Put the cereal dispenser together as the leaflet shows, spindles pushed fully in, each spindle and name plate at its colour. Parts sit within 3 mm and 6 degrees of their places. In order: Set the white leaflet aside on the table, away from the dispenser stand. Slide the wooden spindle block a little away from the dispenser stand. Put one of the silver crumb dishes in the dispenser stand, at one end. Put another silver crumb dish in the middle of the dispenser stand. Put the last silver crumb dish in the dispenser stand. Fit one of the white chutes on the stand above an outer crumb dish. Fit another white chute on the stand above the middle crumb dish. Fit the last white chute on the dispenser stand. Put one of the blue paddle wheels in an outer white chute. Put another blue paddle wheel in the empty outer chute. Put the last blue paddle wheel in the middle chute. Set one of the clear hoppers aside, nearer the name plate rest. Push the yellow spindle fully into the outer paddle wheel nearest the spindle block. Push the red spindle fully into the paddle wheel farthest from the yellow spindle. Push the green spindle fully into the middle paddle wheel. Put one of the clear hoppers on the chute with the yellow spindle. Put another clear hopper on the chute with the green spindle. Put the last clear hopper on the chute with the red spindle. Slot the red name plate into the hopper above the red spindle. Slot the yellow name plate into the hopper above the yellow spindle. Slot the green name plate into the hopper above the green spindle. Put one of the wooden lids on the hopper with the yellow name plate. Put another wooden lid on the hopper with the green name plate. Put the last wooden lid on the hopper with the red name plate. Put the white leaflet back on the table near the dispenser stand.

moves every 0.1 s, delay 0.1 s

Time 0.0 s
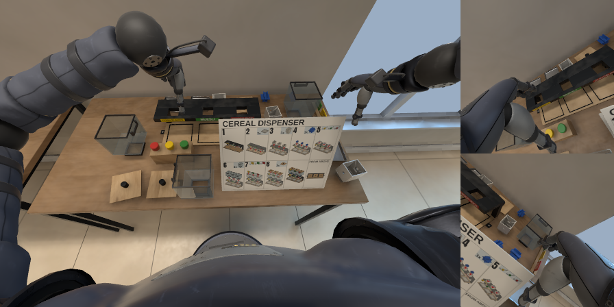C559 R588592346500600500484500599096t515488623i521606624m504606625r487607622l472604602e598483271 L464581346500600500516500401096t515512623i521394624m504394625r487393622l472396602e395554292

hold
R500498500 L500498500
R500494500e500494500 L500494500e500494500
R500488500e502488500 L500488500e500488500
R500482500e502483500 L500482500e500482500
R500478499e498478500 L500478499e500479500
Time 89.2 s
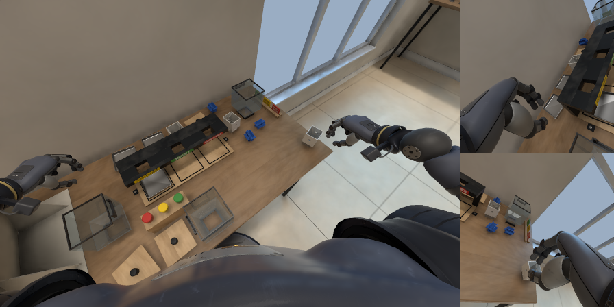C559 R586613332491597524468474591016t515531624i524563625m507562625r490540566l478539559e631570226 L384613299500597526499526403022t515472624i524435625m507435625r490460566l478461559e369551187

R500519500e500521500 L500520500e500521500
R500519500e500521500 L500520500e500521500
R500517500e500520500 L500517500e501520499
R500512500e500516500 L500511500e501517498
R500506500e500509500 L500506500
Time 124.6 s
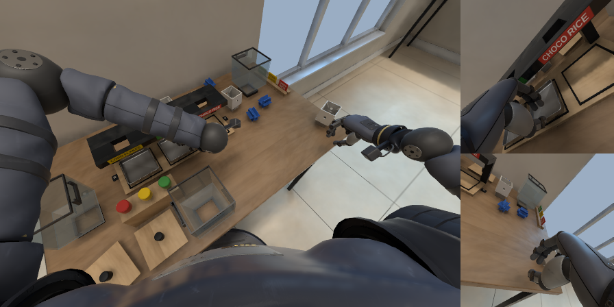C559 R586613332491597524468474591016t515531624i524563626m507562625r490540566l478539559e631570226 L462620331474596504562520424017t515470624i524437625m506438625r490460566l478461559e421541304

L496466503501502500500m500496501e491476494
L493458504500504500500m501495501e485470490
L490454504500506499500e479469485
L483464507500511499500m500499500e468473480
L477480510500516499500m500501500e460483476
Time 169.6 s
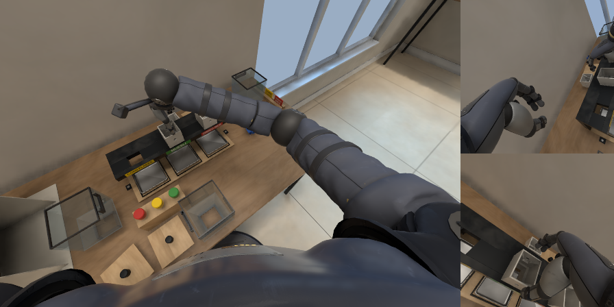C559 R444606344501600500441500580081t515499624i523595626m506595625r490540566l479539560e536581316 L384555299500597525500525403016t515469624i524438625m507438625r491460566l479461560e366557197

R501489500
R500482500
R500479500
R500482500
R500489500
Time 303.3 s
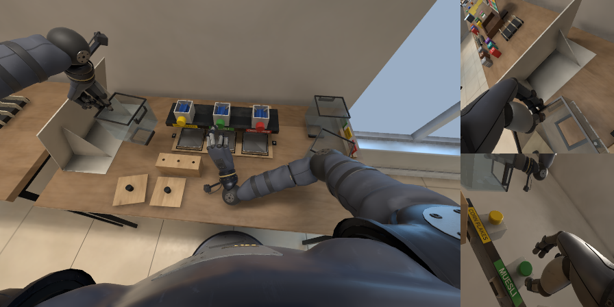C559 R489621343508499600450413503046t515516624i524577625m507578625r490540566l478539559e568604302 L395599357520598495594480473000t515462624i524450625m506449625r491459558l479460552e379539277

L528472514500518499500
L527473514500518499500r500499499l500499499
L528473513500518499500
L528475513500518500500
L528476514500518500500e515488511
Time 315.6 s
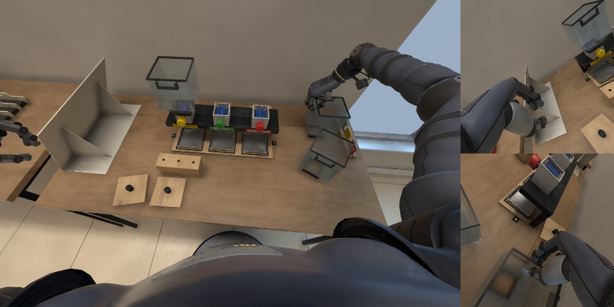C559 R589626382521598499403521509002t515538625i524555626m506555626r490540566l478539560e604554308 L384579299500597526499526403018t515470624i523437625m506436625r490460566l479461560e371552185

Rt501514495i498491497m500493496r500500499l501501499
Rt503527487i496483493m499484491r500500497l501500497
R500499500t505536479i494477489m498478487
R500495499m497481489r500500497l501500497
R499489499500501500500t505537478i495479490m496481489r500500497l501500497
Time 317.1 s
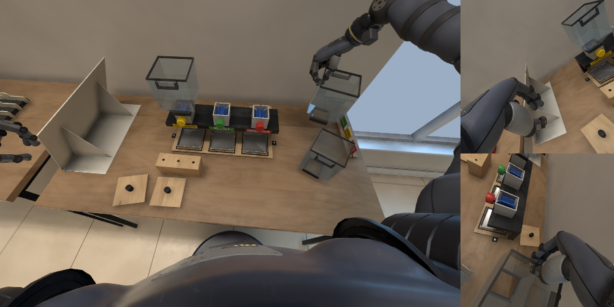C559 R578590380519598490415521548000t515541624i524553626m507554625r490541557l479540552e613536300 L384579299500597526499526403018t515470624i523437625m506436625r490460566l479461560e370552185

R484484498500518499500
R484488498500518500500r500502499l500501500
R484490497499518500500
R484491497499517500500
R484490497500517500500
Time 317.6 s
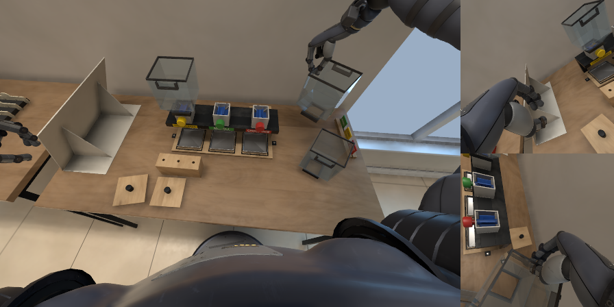C559 R569582378514598484436522574000t515541624i524553626m507554625r490543556l478542551e613531298 L384579299500597526499526403018t515470624i523437625m506436625r490460566l479461560e370552185

R484490497500518499500e496488500
R483490497499518499500e493486502
R483491497499518500500e493488503
R484491497499518500500e493489503 Le500503500
R484490497499518500500e491489504
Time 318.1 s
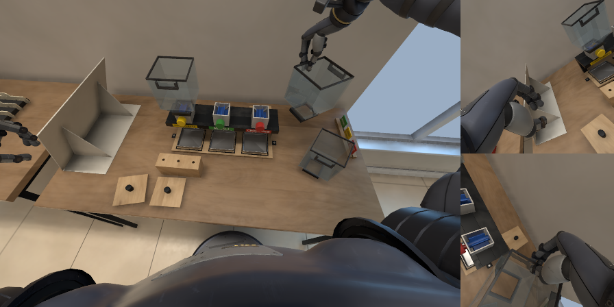C559 R560577377509598480464522591000t515541624i524553626m507554625r490543556l478542551e611526299 L384579299500597526499526403018t515470624i523437625m506436625r490460566l479461560e371552185

R484491497499518500500e490489505
R484491497500518500500e489488505
R484491497500517499500
R484492497499517499500
R484493497499518500500
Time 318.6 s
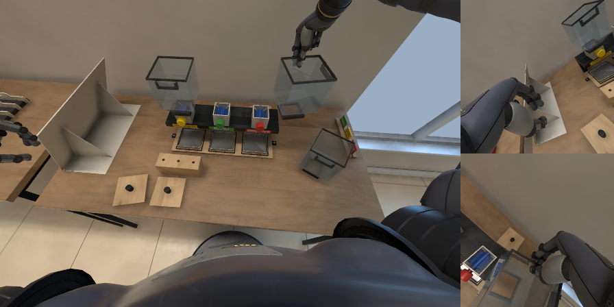C559 R550572375501598478500522598000t515541624i524553626m507554625r490543556l478542551e604518302 L384579299500597526499526403018t515470624i523437625m506436625r490460566l479461560e370553185

R484495497499518500500
R484497497499518500500
R484498497499518500500
R484499496500517500500e484490506
R484499496500517500500e483490506
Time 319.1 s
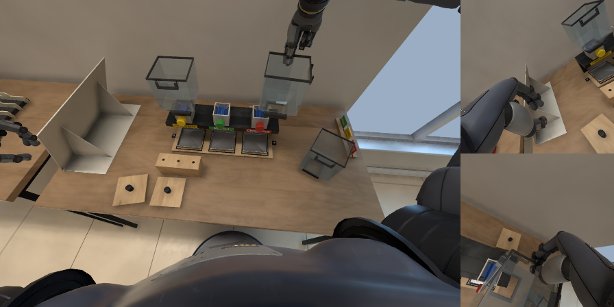C559 R542570374494597479530522593000t515541624i524553626m507554625r490543556l478542551e597515306 L384579299500597526499526403018t515470624i523437625m506436625r490460566l479461560e370553185

R485499496499518500500e481492507
R485499497499518500500e481493507
R484499497499518501500e480493507
R484499497499518501500
R484499497500517500500
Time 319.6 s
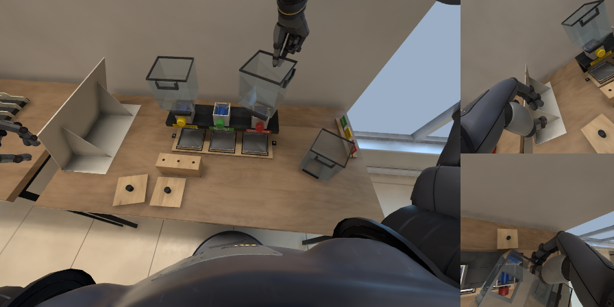C559 R532571372486597482562523575000t515541624i524553626m507554625r490543556l478542551e585510310 L384579299500597526499526403018t515470624i523437625m506436625r490460566l479461560e371553185

R484499496500517500500t507537478
R484499496499518500500
R484499496499518501500
R484499496500517501500
R484499496500517500500
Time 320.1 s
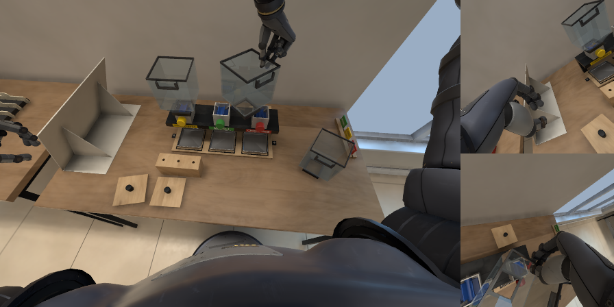C559 R524571370482597487582523553000t515541624i524553626m507554625r490543556l478542551e575509313 L384579299500597526499526403018t515470624i523437625m506436625r490460566l479461560e371553185

R484499496499518500500
R484499497499518501500
R484499497500517501500e479499503
R485499496500517501500e479498502
R485500496500517501500
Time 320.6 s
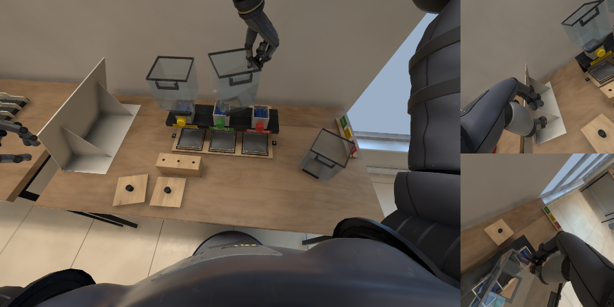C559 R514571368478597495595523520000t515541624i524553626m507554625r490543556l478542551e561509316 L384579299500597526499526403018t515470624i523437625m506436625r490460566l479461560e371553185

R486502496500516501500
R488504497500513500500
R490506498500511501500
R493506498500508501500
R496505499500505501500
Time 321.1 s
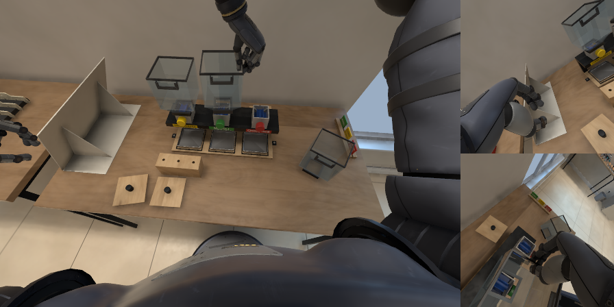C559 R507573367477597501597523496000t515541624i524553626m507554625r490543556l478542551e554511317 L384579299500597526499526403018t515470624i523437625m506436625r490460566l479461560e371553185

R499503499
hold
hold
hold
Rl502497502
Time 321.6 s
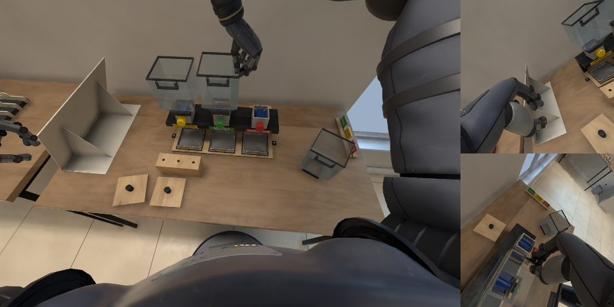C559 R506574367477597502597523492000t515541624i524553626m507554625r490543556l478542551e553512318 L384579299500597526499526403018t515470624i523437625m506436625r490460566l479461560e371553185

hold
Rl502497503
hold
hold
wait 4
R500501500500503499500
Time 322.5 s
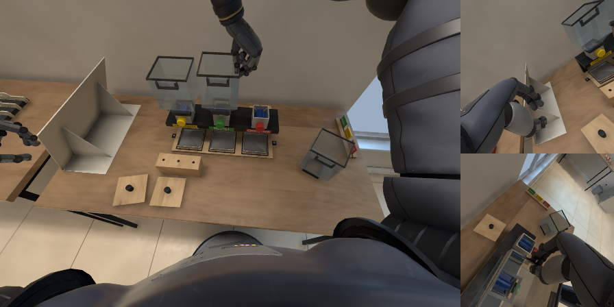C559 R506574367477597502597523492000t515541624i524553626m507554625r490543556l480538554e553512318 L384579299500597526499526403018t515470624i523437625m506436625r490460566l479461560e371553185

R500503500500504498500
R500504500500503499500
R500503500
R500504500
R500505499 L501499499
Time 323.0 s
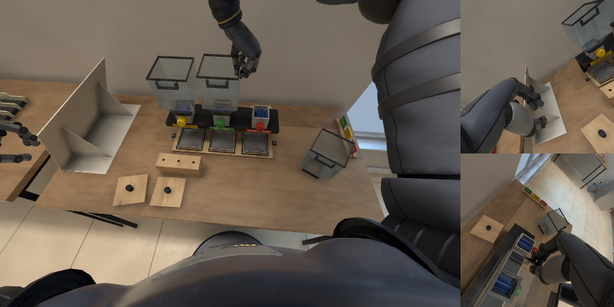C559 R506576367479598502597521487000t515541624i524553626m507554625r490543556l480538554e552513318 L384579299500597526499526403018t515470624i523437625m506436625r490460566l479461560e371553185

R500506499
R500506500
R500503500
hold
hold
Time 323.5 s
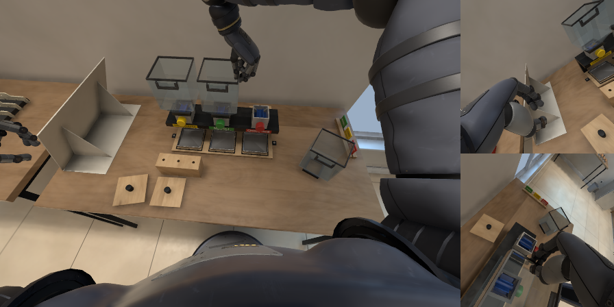C559 R506579367479598503597521487000t515541624i524553626m507554625r490543556l480538554e552515319 L384579299500597526499526403018t515470624i523437625m506436625r490460566l479461560e371553185

R500500499500500500500t505529485i496485493m498485492l500500501
Rt501510496i499495498m499495498l500500501
R500500500t500499500i500501500m499501500l501500500
Rt500498500i501502500m499502500l500500499
Rt500498500i500504500m500504500
Rt500497500i500504500m500504500
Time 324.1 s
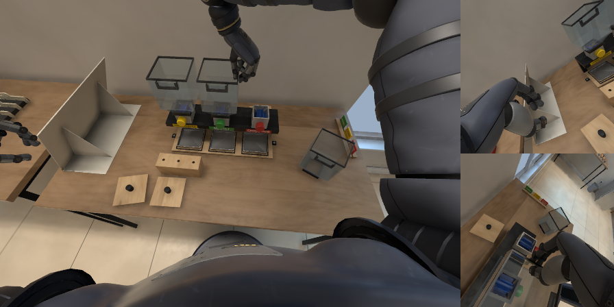C559 R506579367479598503597521487002t515538624i523555626m507555625r490543556l479538554e551515319 L384579299500597526499526403018t515470624i523437625m506436625r490460566l479461560e371553185

Rt500492500i500509500m499508500r500498504l501500502
Rt500493500i500507500l500501504
Rt500495500r500498507
Rl500500503
R500499500
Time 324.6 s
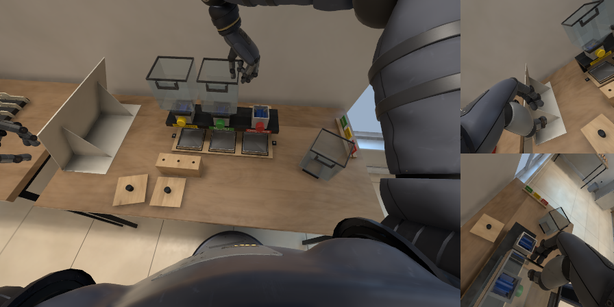C559 R506579367479598503597521487017t515531624i523563625m506563625r490541560l479539557e551515319 L384579299500597526499526403018t515470624i523437625m506436625r490460566l479461560e371553185

R500495500r500500502l500500502
R500490500r500500502
R500484500r500500502
R500479500
R500478499r500499501e497488494
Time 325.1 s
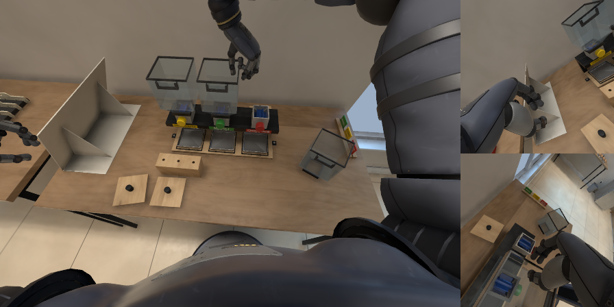C559 R506575367479598503597521487018t515530624i523563626m506564625r490541565l478539559e551513319 L384579299500597526499526403018t515470624i523437625m506436625r490460566l479461560e371553185

R500480499
R500488500
hold
hold
hold
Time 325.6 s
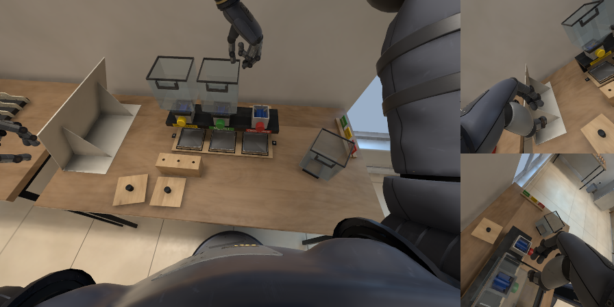C559 R506567367479598503597521487018t515530624i523563626m506564625r490540566l478539560e550509317 L384579299500597526499526403018t515470624i523437625m506436625r490460566l479461560e371553185

hold
hold
R506499498500498500500t500498500i500502500m500502500
R514499496500495500500
R523500494500493500500
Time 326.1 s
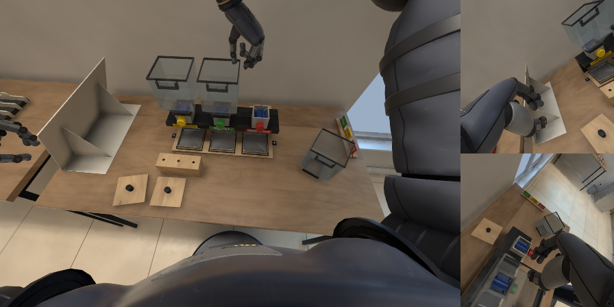C559 R507567367479598502597521490020t515529624i523564625m506564625r490540566l478539560e552509317 L384579299500597526499526403018t515470624i523437625m506436625r490460566l479461560e371553185

R530503492500490500500
R537510491500488500500
R541518489500486500500e546499491
R543522489500486500500
R543523489500486500500
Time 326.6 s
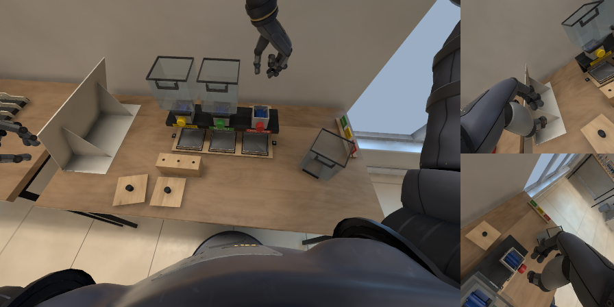C559 R528574361479598497597521514022t515528624i523565626m506566625r490540566l478539560e577508312 L384579299500597526499526403018t515470624i523437625m506436625r490460566l479461560e371553185

R543523489500486500500
R542523488500486499500
R542523488500486499500
R542523489500486500500e544522480
R542523489500486500500e544527477
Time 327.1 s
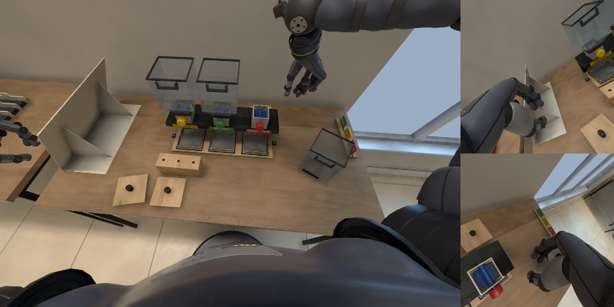C559 R549586355481598493591521537022t515528624i523565626m506566625r490540566l478539560e597514305 L384579299500597526499526403018t515470624i523437625m506436625r490460566l479461560e371553185

R542524489500486500500e542531474
R542524489500486500500e540533470
R542523488500486500500e537535466
R542523488500486499500e533532463
R542523489500486499500
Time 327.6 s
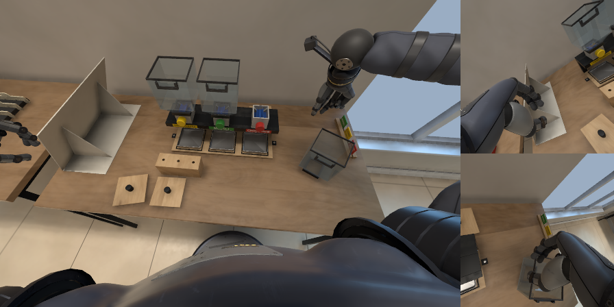C559 R573599349483598487577521560022t515528624i523565626m506566625r490540566l478539560e620531289 L384579299500597526499526403018t515470624i523437625m506436625r490460566l479461560e371553185

R540522489500486500500
R538521490500487500500
R532518491500490500500
R526514493500492500500
R519510495500494500500
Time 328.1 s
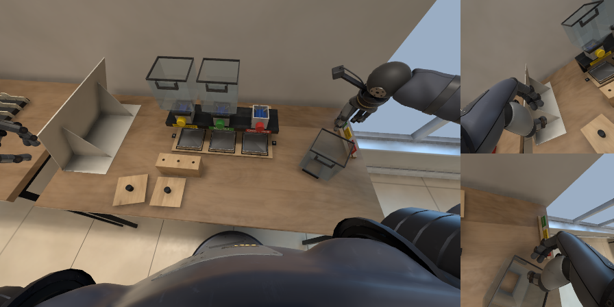C559 R593610343486598484561521576022t515528624i523565626m506566625r490540566l478539560e632544269 L384579299500597526499526403018t515470624i523437625m506436625r490460566l479461560e370553185

R512507497500496500500
R506503498
R501501499501499499500
hold
R500500500500500500500
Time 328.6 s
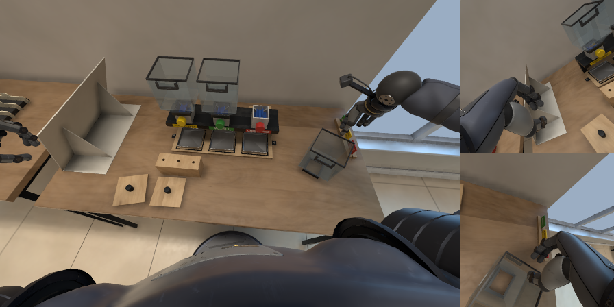C559 R598613342488598484557520580022t515528624i523565626m506566625r490540566l478539560e634547263 L384579299500597526499526403018t515470624i523437625m506436625r490460566l479461560e371553185

hold
R500501501
R500506501
R499512500499501500500
R499516500
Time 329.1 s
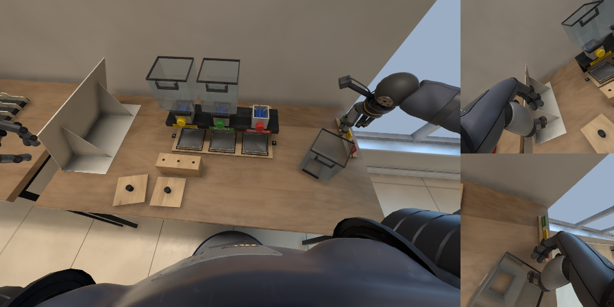C559 R598616342488598483557521579022t515528624i523565626m506566625r490540566l478539560e634547264 L384579299500597526499526403018t515470624i523437625m506436625r490460566l479461560e371553185

R500519501
R500519501
R500517500
R500513500
R500509500
